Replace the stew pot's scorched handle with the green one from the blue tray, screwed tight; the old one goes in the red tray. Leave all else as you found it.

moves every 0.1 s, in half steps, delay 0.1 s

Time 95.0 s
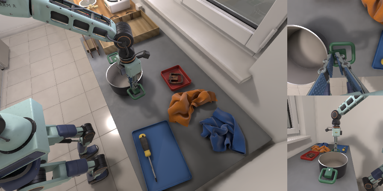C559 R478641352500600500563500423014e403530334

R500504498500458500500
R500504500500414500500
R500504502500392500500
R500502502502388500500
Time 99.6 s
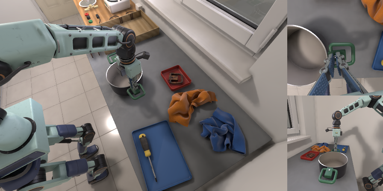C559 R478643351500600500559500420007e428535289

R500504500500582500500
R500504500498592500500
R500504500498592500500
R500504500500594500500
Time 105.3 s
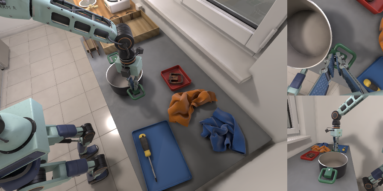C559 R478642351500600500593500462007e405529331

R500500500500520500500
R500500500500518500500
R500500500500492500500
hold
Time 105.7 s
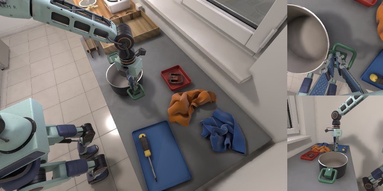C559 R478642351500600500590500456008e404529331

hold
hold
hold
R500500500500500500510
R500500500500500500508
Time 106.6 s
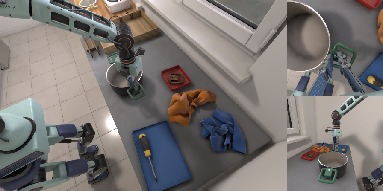C559 R478642351500600500591500459016e404528331

R503462484494468499500
R506478473486436499500
R508494461482416500500
R507498457479406504500
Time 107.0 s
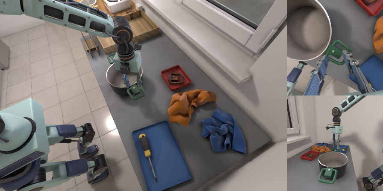C559 R479636347502600493600498492048e403526328

R508498455476402507500
R507498457476404509500
R507498457477406513500
R507498457474406517500
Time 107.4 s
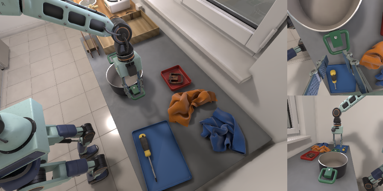C559 R480635337507597479579508560047e403525326

R508498455471406520500
R507498457470408524500
R507498457469410528500
R508498455469412532500
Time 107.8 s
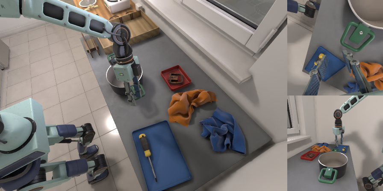C559 R482635327512593464518533592048e405525324

R507498457468414534500
R509498457467414538500
R509498457467416542500
R508498455464418544500
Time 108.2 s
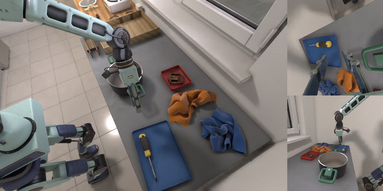C559 R484634317515586451449549571048e407525322

R507498457464420545500
R508500455463422549500
R509512449462424553500
R509530439462430553500
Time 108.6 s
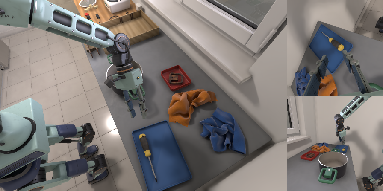C559 R486635307520577439407534513047e410527321

R510554433468442546500
R511574431477462532500
R510574441488478518500
R507562457494490509500
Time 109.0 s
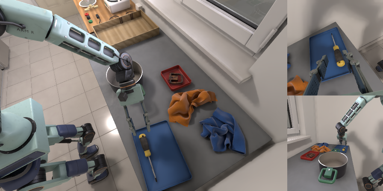C559 R488648292522569431404502472048e419535321

R503540476
hold
R498502498
hold
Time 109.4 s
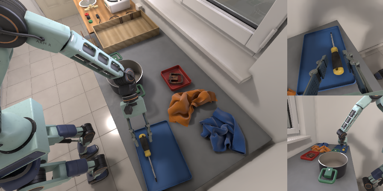C559 R489655288522568430405500470048e422538322

R500500500
R502510500
R502528502
R502536502
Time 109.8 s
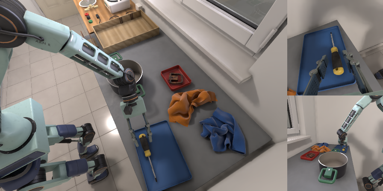C559 R489656288522568430405500470047e423539323

R500532502
R500522500502498498500
R500516500
R500508500500500500460
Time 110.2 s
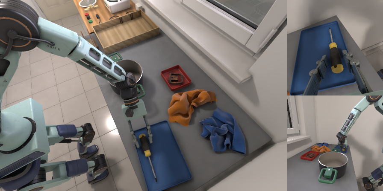C559 R489663288523569431405501469048e425543324

R500504502500500500460
R500502502500500500460
R500500500500500500461
hold
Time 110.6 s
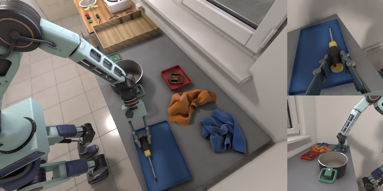C559 R489663288523568431405500469033e425543325

hold
hold
hold
R500474500502500500500
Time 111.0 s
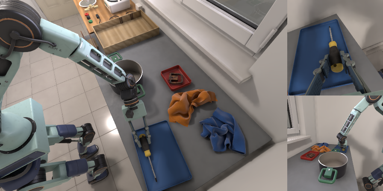C559 R489663288523569431405500469032e425543325

R500444498503500503500
R499418496511500506500
R499404494518500510500
R502396492522498511500
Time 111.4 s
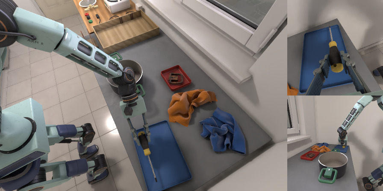C559 R489647287520575437405499469032e418530315

R504396491522498513500
R502396498526500514500
R499398512527500516500
R497402532531498517500
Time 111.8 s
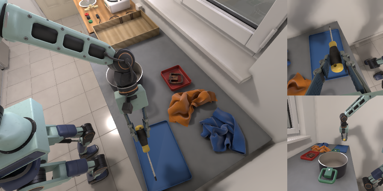C559 R489625287513588453406496467032e407519300

R496414550533496517500
R493432564532496515500
R491448574530498514500
R489460580528498514500
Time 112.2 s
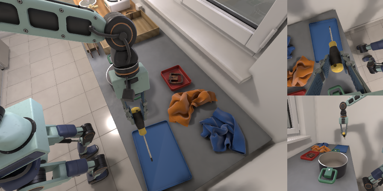C559 R487608301503597476407494463032e404516296

R490470576526498514500
R490472576528498512500
R490474576528498512500
R493476572528498512500
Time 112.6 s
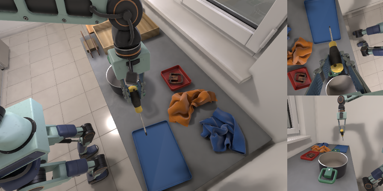C559 R485602317494600496409493460032e406517295

R494478568528498512500
R494478566528496512500
R492480566529496510500
R495484562530498511500
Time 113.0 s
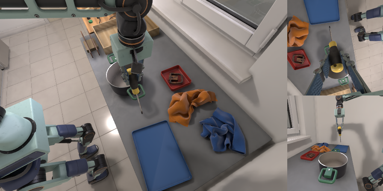C559 R483597332485597517410494456032e410520294

R495486560532498513500
R497490554534498513500
R499492553536498514500
R498502547536498514500
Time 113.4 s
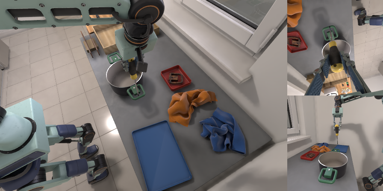C559 R482595344476588540412497453032e416524291

R500514539534498511500
R499528524523498507500
R500534510511500504500
R499526504
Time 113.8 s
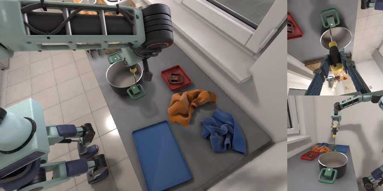C559 R482600350470578555412500452032e421528288

hold
hold
hold
hold
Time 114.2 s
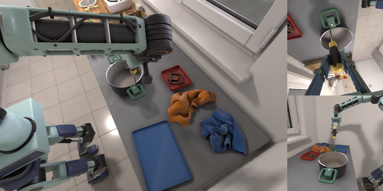C559 R482601350470578555412499452032e421528288

R497500497
R493502496
R491502494500500498500
R491500494
R491500494
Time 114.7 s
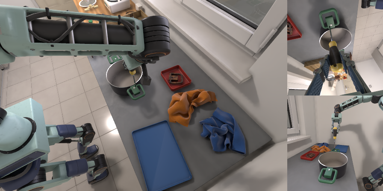C559 R481601349470578555412500452032e419526287

R493502496
R494504499
R496504501
R498504502
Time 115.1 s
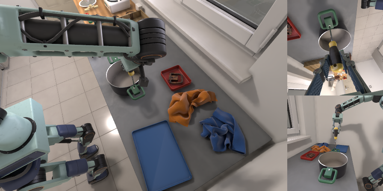C559 R479602349470578555412500452032e419526287

R500504502
R500504500
R500504500
R500504500
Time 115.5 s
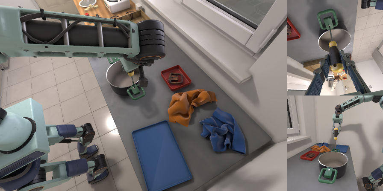C559 R479603349470578555412500452032e419526287

R500506500
R500506500
R500500500
hold
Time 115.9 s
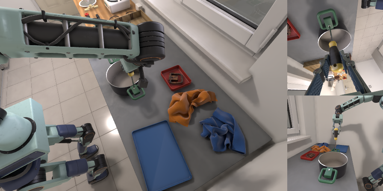C559 R479604349470578555412500452032e419526287

hold
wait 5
R502502500
R500504498500512500500
R497504497500526498500
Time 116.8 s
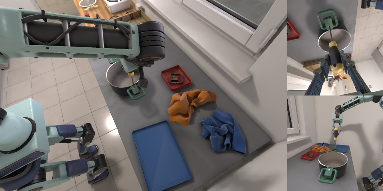C559 R479604349470578555412500453032e418525286

R496504499498532498500
R500504500498534500500
R502504498498534502500
R498504498498534500500
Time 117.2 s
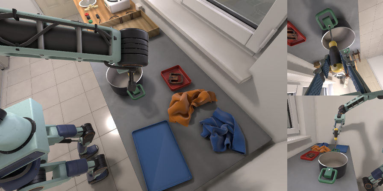C559 R479603349485577562403501476032e408518285

R498504502496534499500
R500502500496534501500
R500504498498534502500
R498502498498534500500
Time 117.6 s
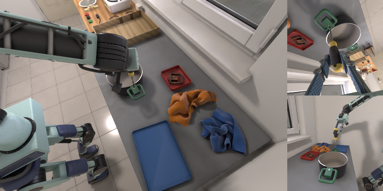C559 R478604349501578563400500502032e398513286

R497502497498534500500
R498502500498532500500
R500504498498522502500
hold
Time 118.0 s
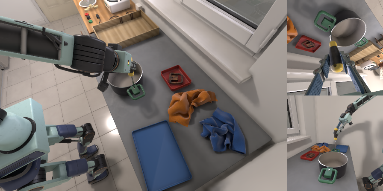C559 R478604349517577561403501526032e390510288

hold
hold
R500502502496502499500
R500504502496514499500
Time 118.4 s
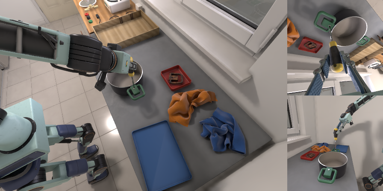C559 R478604349517577561404500527032e390510288

R498504500498528500500
R498504500498536500500
R498504502496538499500
R498504502496538499500
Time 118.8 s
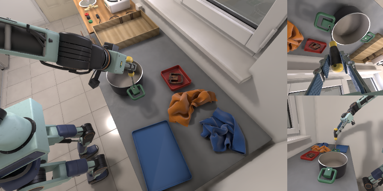C559 R477604349529577556411500546032e381507290

R500504500498538500500
R502504498500526500500
hold
R502504500500502498500
